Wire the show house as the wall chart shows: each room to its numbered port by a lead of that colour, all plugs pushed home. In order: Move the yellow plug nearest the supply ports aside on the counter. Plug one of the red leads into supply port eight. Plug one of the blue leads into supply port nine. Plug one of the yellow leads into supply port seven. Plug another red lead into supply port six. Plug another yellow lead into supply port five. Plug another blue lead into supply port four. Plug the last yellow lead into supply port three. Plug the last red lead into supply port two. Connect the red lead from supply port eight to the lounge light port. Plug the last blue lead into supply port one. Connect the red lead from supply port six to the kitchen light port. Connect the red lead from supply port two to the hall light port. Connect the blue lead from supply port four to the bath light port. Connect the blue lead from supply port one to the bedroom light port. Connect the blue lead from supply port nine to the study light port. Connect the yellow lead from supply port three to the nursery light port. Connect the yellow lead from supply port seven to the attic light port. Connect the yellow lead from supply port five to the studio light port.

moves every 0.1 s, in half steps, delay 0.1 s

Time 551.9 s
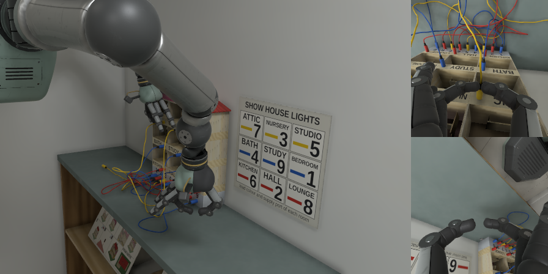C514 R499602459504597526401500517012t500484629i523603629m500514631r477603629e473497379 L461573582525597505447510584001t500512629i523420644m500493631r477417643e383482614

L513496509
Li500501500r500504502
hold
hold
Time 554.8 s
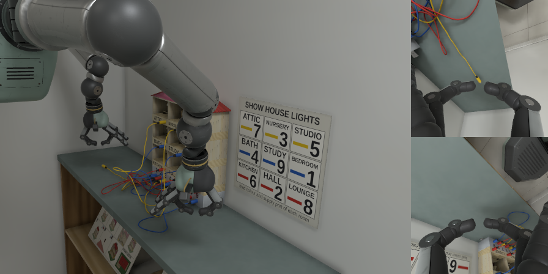C514 R499602459504597526401500517012t500484629i523603629m500514631r477603629e472497379 L401606603497597525404505471012t500516629i523398629m500486631r477398629e358494623

L491584592502442501500e480560501
L495574583502450501500
L506550563500466500500
L512528543500478500500
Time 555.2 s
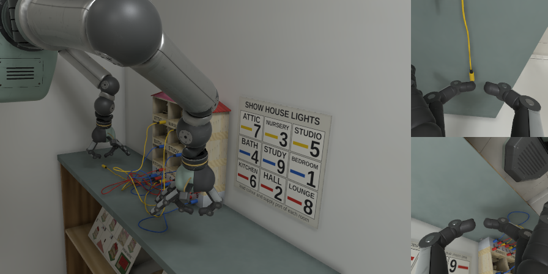C514 R499602459504597526401500517012t500484629i523603629m500514631r477603629e473497379 L400622621487597522422503438012t500516629i523398629m500486631r477398629e357505623

L509510521
hold
hold
hold
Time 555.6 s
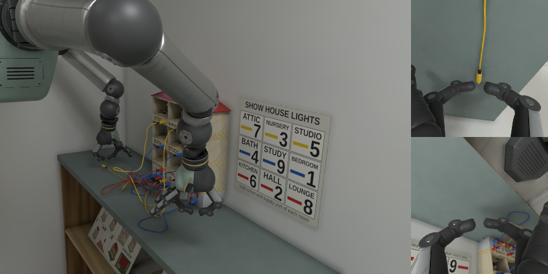C514 R499602459504597526401500517012t500484629i523603629m500514631r477603629e473497379 L402623623486597522424504435012t500516629i523398629m500486631r477398629e358506622

L495504504
L494512508
L494524508
L498532503
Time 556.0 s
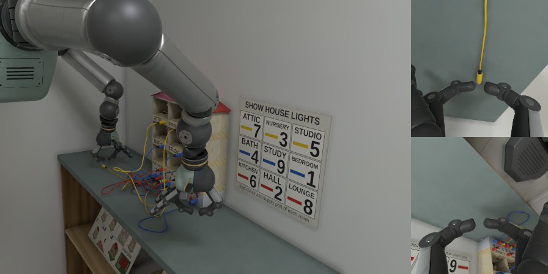C514 R499602459504597526401500517012t500484629i523603629m500514631r477603629e473497379 L401626625486597522424504435012t500516629i523398629m500486631r477398629e358508622

L499534502
L497534500
L498528499
L497520498
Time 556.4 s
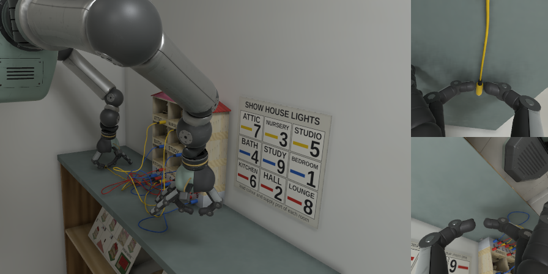C514 R499602459504597526401500517012t500484629i523603629m500514631r477603629e473497379 L401634625486597522424503435012t500516629i523398629m500486631r477398629e360512620

L498510499
Lt500500501i500498499
hold
Li500501501
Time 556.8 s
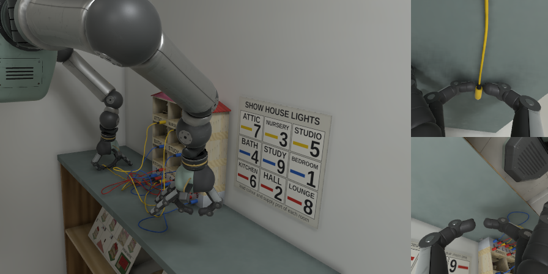C514 R499602459504597526401500517012t500484629i523603629m500514631r477603629e473497379 L401634625486597522424504435011t500516628i523395627m500486630r477398629e360513620

Lt500499502m500501501
Lt500496501m500504500
hold
Lm500505500
Lt500497502m500504501
